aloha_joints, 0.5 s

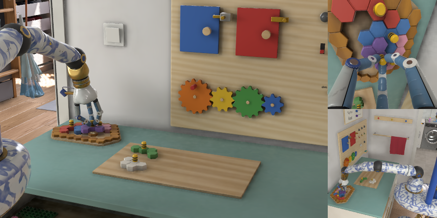R joints -21 76 -35 47 33 51 29, 745 62 53, 23 -9 -97, 81 -53 24, 10, tips 0 -13 146, 12 6 146, -10 6 146. Torso joints 491. Base. Camera -830 -823 641, 89 34 -29, 36 -93 0
[-0.360, 1.325, -0.607, 0.819, 0.575, 0.898, 0.499, 0.07, 0.000, -0.013, 0.146, 0.012, 0.006, 0.146, -0.010, 0.006, 0.146, 0.491, 0.000, 0.000, 0.000]

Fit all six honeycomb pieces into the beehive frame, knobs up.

[-0.355, 1.346, -0.602, 0.807, 0.576, 0.886, 0.502, 0.09, 0.001, 0.008, 0.133, -0.016, -0.010, 0.125, 0.014, -0.008, 0.127, 0.491, 0.000, 0.000, 0.000]
